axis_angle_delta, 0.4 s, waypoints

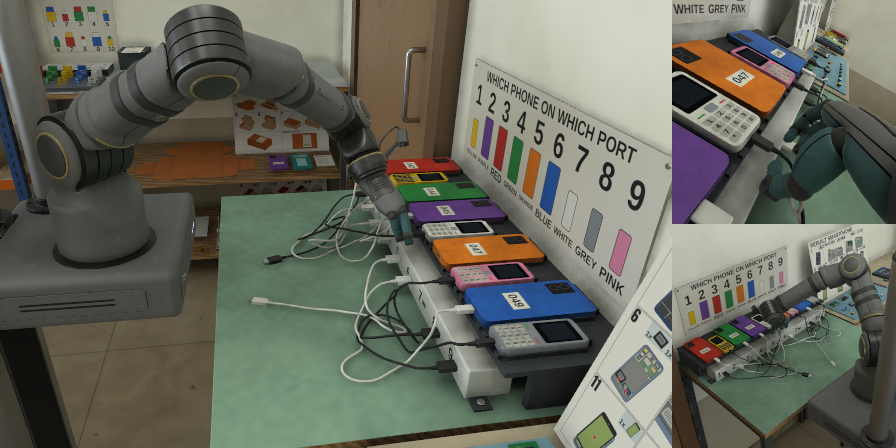R 530 -22 69, 37 1 -93, 1 -100 0, 16, tips 14 20 90, 14 59 91, 5 37 63. Base. Camera 297 -776 502, 14 88 -46, 99 -15 1

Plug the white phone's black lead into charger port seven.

position: -5.3 0.1 4.7; rotation: 0.01 0.01 -1.00 17.4; gripper: 1.6; thumb: -0.1 -0.1 0.1; index: 0.0 0.0 0.0; middle: 0.0 0.0 0.0
base: 0.0 0.0 0.0
